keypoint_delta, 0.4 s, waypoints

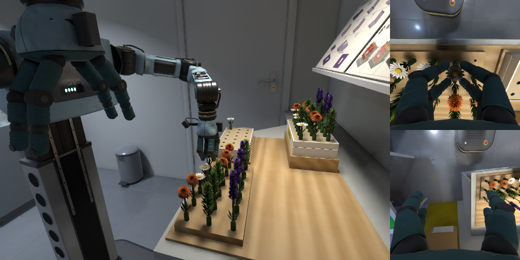R -153 67 258, 0 100 0, 42 0 91, 112, tips 19 -66 131, 19 66 131, -19 66 131, -19 -66 131. L 31 310 643, 0 100 0, 33 0 94, 17, tips 19 16 130, 19 -17 130, -19 -14 130, -19 16 130. Base. Camera 413, -2 32 95, 100 6 0

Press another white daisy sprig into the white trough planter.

R500500500t500500500i500500500r500500500 L517440548495500487505500515t500497499i500507497m500506498r500493497 B500500500
